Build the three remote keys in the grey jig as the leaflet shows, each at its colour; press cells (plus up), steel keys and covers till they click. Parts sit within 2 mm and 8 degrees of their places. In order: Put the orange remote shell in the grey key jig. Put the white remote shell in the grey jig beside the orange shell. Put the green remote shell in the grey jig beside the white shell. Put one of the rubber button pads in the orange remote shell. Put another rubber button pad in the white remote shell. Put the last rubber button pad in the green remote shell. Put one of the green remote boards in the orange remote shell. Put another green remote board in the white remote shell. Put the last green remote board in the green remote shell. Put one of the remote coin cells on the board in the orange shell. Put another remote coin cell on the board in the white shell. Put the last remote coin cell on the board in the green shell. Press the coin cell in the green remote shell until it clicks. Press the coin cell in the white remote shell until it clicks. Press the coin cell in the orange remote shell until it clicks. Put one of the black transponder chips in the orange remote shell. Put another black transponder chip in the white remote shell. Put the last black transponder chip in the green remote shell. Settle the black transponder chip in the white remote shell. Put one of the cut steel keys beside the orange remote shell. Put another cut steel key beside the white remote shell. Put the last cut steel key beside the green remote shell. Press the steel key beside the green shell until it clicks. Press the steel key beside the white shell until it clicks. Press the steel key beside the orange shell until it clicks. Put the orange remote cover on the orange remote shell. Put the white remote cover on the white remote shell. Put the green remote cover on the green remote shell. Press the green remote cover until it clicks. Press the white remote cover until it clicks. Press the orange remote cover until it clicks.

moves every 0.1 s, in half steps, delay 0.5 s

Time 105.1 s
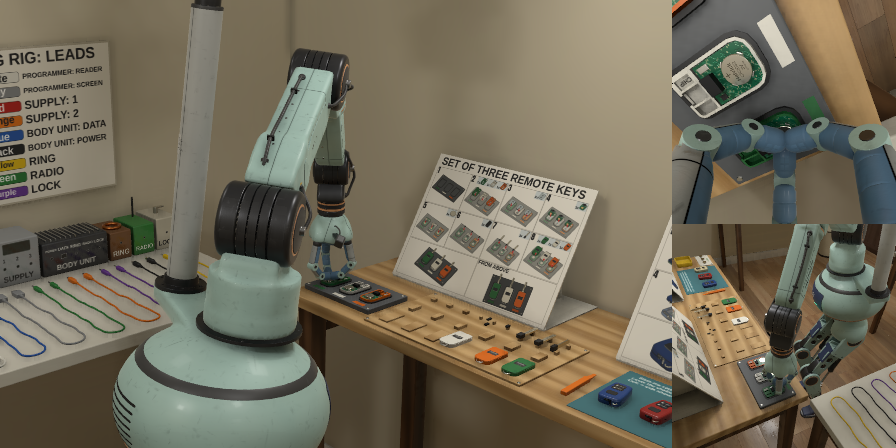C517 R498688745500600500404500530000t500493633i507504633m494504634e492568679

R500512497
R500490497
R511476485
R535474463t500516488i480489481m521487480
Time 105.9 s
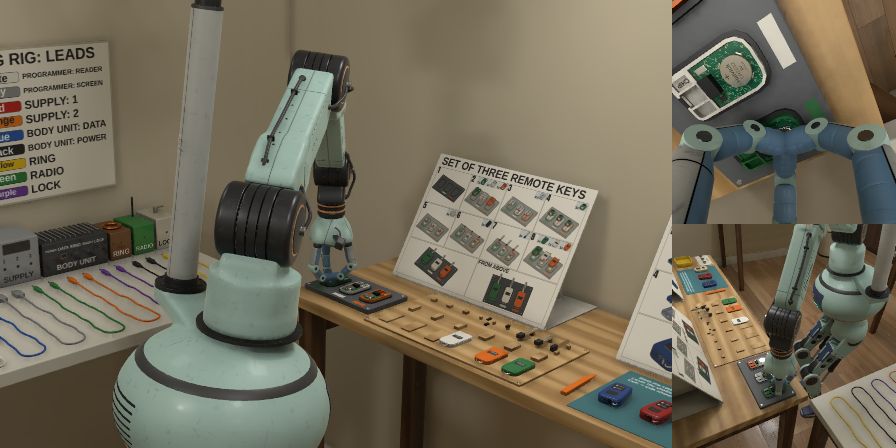C517 R498688745500600500404500529000t500495632i506503632m495504632e492569679

R503524497
R500530500t500512490i484491485m517489484
R500528500
Rt500516488i480488481m521487480
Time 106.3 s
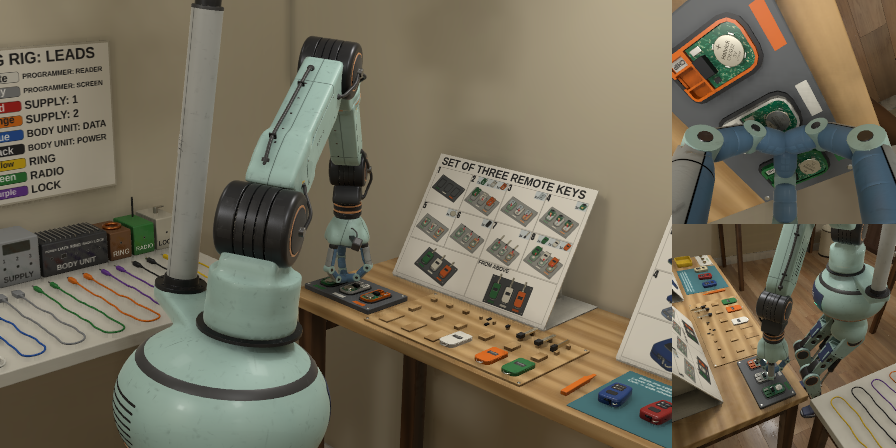C517 R508686734500600500405500530000t500495632i506504632m495504632e497562674

hold
R499526498
R499512498
R499490498
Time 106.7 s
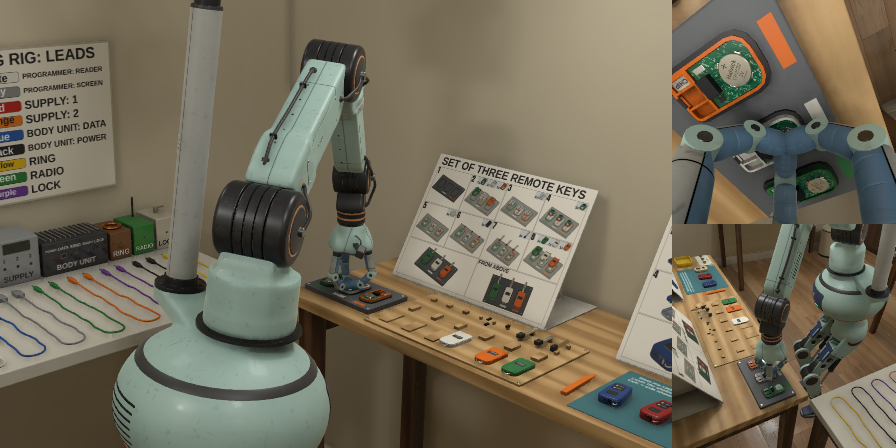C517 R509689733500600501404500530000t500495631i506504631m495504632e499563675

R511476485
R533474465t500516487m521487479
R547488448
R549502449
R535512463
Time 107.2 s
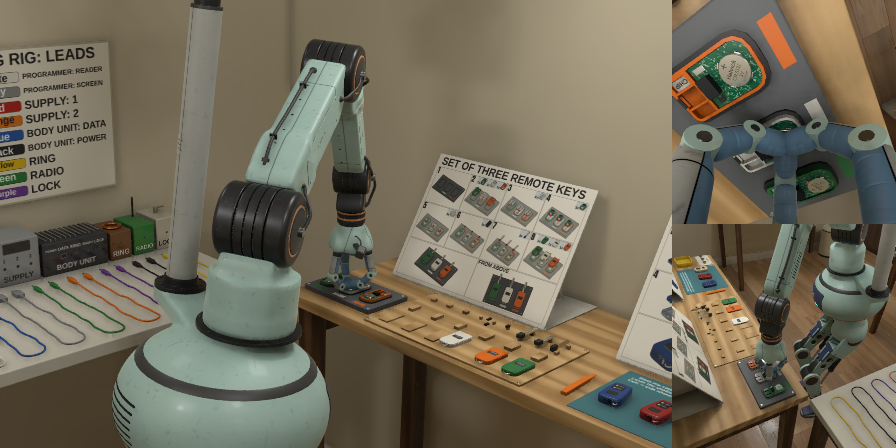C517 R509689733500600501404500530000t500495631i506504631m495504632e499563675

R516518484
R503526497
R500532500t500512490i484491485m517489484
R500528500
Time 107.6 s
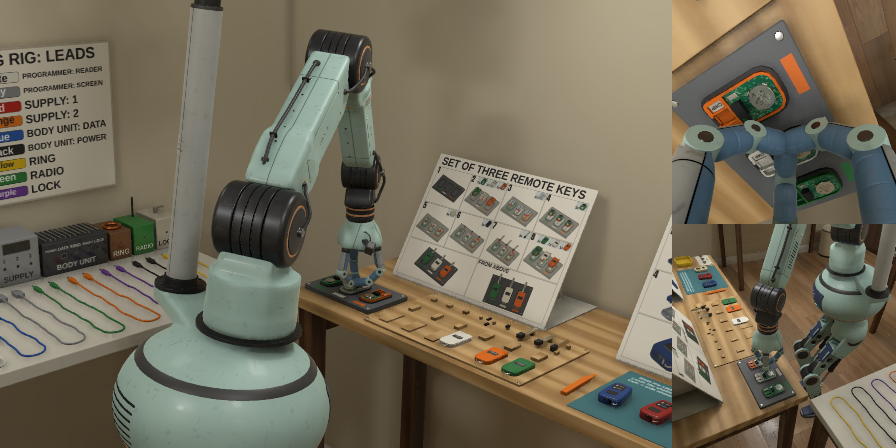C517 R515685727500600500405500530000t500495632i506504632m495504632e502558670

Rt500516488i480488481m521487480
hold
hold
R499512498
